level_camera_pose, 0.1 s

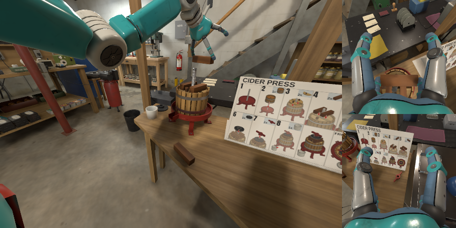R 528 -8 52, 18 57 80, 60 58 -55, 126, tips 0 -72 123, 73 0 123, 0 89 114, -89 0 114. L 169 -10 589, 62 59 51, 77 -56 -29, 126, tips 0 73 123, 73 0 123, 0 -76 120, -79 0 120. Base. Head 33 30. Camera 1098, 0 50 87, 100 0 0
R632498263518557580560558445126t500500500i500500500m500500500r500500500 L542498397562559551577444471126t500500500i500500500m500500500r500500500 B500500500 E500500

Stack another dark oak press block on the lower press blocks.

L541505401560559554578444474121m500514505r514500506 E501500
